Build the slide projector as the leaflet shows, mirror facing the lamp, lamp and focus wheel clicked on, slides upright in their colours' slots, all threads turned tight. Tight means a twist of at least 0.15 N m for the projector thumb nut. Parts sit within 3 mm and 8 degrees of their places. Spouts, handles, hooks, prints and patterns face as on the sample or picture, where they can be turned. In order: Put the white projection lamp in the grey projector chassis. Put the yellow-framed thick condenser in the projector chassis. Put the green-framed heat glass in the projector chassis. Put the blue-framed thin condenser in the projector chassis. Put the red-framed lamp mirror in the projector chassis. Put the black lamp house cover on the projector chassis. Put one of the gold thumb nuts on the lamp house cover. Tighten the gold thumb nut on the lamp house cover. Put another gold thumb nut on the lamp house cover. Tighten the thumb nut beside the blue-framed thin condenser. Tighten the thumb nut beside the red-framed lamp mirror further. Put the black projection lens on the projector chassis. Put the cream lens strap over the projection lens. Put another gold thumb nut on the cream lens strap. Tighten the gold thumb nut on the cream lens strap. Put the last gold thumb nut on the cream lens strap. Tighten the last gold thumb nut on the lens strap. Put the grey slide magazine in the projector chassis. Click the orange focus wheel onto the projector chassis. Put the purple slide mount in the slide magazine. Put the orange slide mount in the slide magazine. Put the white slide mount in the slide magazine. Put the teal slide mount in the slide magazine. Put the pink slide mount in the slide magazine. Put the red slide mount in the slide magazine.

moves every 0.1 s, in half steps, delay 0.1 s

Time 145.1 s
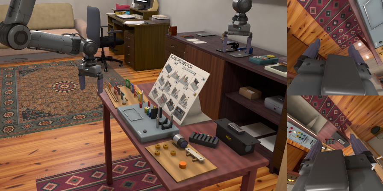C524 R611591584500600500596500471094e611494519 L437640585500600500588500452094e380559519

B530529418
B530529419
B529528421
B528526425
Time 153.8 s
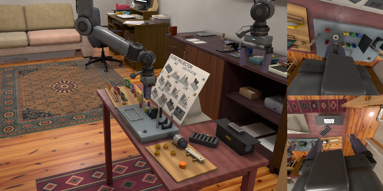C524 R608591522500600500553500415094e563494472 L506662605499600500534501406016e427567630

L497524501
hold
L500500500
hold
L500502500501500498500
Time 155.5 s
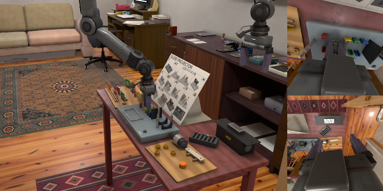C524 R608591522500600500553500415094e563494472 L506672605502600500534500406016e434567630

L500500500
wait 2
L500506500
L500512500
L500516500
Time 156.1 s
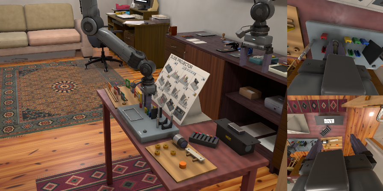C524 R608591522500600500553500415094e563494472 L506673605500600500534500406016e435567629

L500520500
L500520500
hold
hold
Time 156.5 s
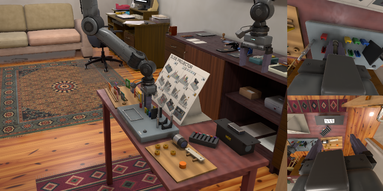C524 R608592522500600500553500415094e563494472 L506673605500600500534500406016e435567629

L500514500
L500508500
L500502500
L500496500
hold
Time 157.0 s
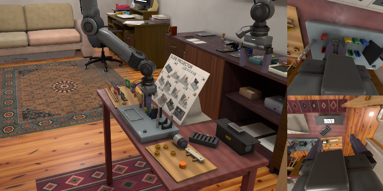C524 R608591522500600500553500415094e563494472 L506673605500600500534500406016e435568629

hold
hold
L500496500500500500510
L500496500500500500509
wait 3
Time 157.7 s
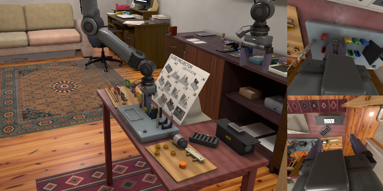C524 R608591522500600500553500415094e563494472 L506673605500600500534500406016e435567629

hold
hold
L500500500
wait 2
L500480500
L499456502500500500534
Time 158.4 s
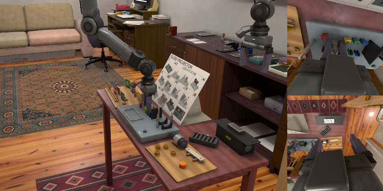C524 R608591522500600500553500415094e563494472 L506672605500600500534500406025e433567629

L496432509
L494418519
L490420539
L484434560
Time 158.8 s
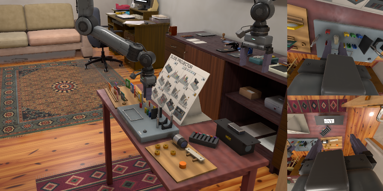C524 R608591522500600500553500415094e563494472 L506658607500600500534500406027e426567631

L479464582
L476492594
L474514600
L475532596
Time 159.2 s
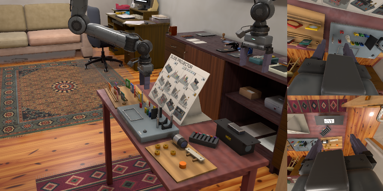C524 R608591522500600500553500415094e563494472 L501650626500600500534500406059e415566633

L478544588
L481550577e506498526
L487546551
L495538528
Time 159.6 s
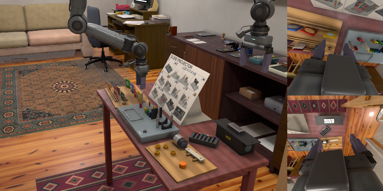C524 R608591522500600500553500415094e563494472 L497658642500600500534500406059e415566636

L497522507
hold
hold
hold
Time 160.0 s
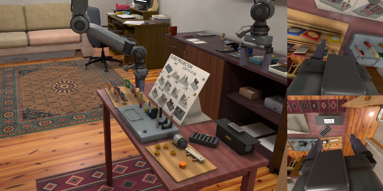C524 R608591522500600500553500415094e563494472 L496663646500600500534500406059e417566638

hold
hold
L501512498
L501526498501498498500
L503534499
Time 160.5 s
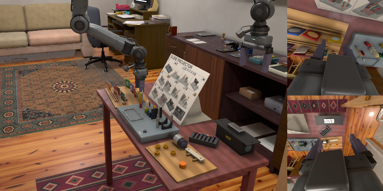C524 R608591522500600500553500415094e563494472 L496665646500600500534500406059e418566638

L500538500
L502534501
L500524500
L500512500
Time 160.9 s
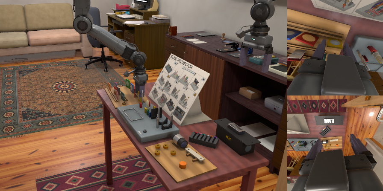C524 R608591522500600500553500415094e563494472 L496672646501600500535500406059e422566639

hold
hold
L500500500500500500496
hold
hold
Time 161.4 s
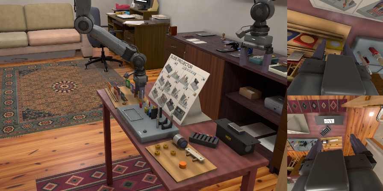C524 R608591522500600500553500415094e563494472 L496674646501600500535500406059e423566639

hold
L500500500500500500496
hold
L500500500500500500496
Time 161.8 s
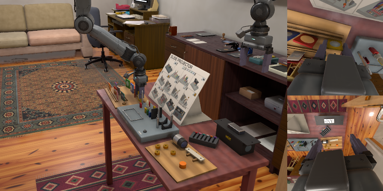C524 R608591522500600500553500415094e563494472 L496674646501600500535500406051e423566639

hold
L500500500500500500496
hold
L500500500500500500496
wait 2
L500478500
L500454500500504500500
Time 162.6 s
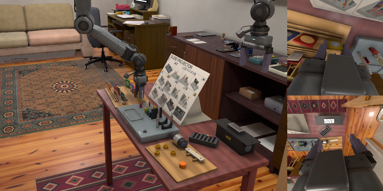C524 R608591522500600500553500415094e563494472 L496672646501600500535500406049e421566639

L499438497500514500500
L502430494500526500500
L504430491499534502500
L504438486499536502500
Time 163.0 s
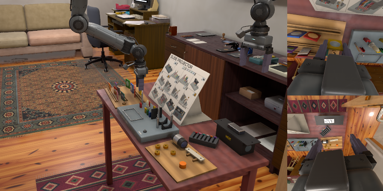C524 R608591522500600500553500415094e563494472 L496659645501600500522500402049e416565639

L506444481500536500500
L506448474500536500500
L509452469500536500500
L513456462500536500500
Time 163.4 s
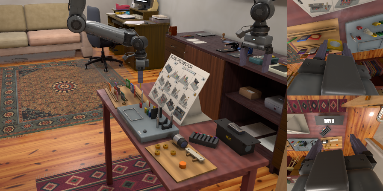C524 R608591522500600500553500415094e563494472 L497647640501600500494500400049e413565638

L515466454500536500500
L515476448500538500500
L517486444500538500500
L517494442500536500500
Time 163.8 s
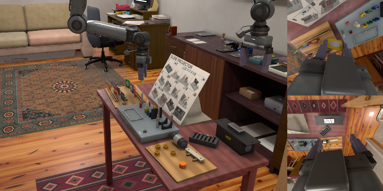C524 R608591522500600500553500415094e563494472 L500640630501600500466501406049e415566636

L516502442499536502500
L516508442499536502500
L517512442500536500500
L517514444500536500500
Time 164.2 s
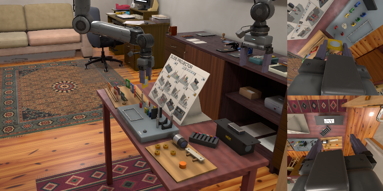C524 R608591522500600500553500415094e563494472 L504641617500600500441500419049e421566638

L516518446498536499500
L516522446498538499500
L515526448500538500500
L514530450500536500500
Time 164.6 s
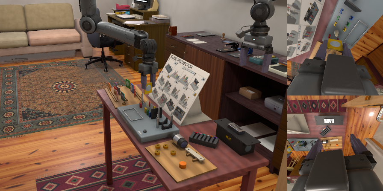C524 R608591522500600500553500415094e563494472 L507645605501600500421501439049e431566641

L511534459498534499500
L508538471500530500500
L504536486500520500500
L502530494498510499500
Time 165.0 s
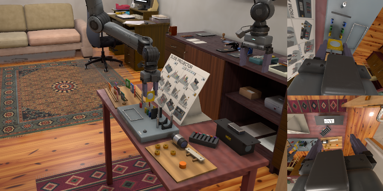C524 R608591522500600500553500415094e563494472 L510654597501600500408501461049e443565642

L500518500
hold
hold
hold
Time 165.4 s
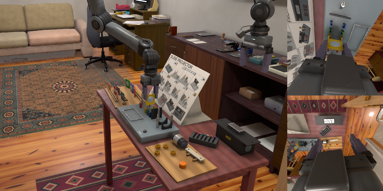C524 R608591522500600500553500415094e563494472 L510657597501600499407501462049e445565643

L499508502504500495500
L497516501506500490500
L496518500506500492500
L498516499502500494500
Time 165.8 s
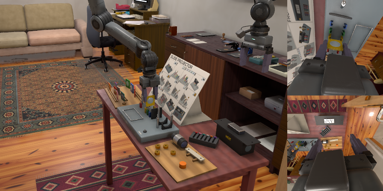C524 R608591522500600500553500415094e563494472 L509659597506600503408506462049e445564645

L496510498
L494504498
L496504498
L498508499498500504500
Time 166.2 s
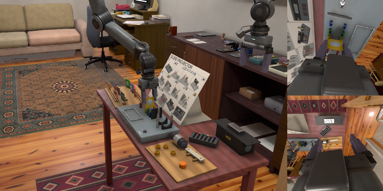C524 R608591522500600500553500415094e563494472 L509661596507600503408508462049e445564646

L502520501496500509500
L504532502495500513500
L502528501496500509500
L502520501498500504500
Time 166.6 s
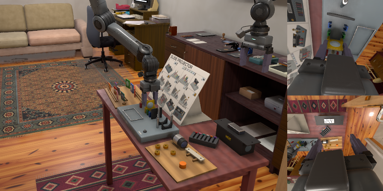C524 R608591522500600500553500415094e563494472 L509666597500600500408500462049e448564642

hold
hold
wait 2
L500500500502500501510
L500500500500500500507
